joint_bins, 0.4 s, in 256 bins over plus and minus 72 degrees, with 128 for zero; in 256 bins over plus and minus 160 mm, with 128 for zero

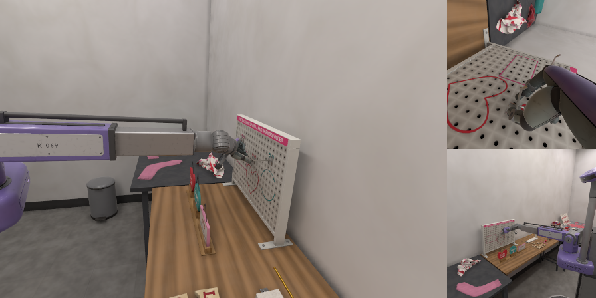R joints 16 88 213 58 -43 -139, 910 -133 253, 83 -26 -49, 30 96 -1, 27, tips 21 31 122, 20 62 122, 4 83 123, -8 25 75, -17 29 66. Torso joints 694. Base. Camera 276 -807 567, 57 77 -29, 81 -58 6

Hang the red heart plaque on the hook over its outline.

128 128 128 128 128 128 81 128 128 128 129 131 128 128 128 128 128 128 128 128 128 128 128 128 128 128
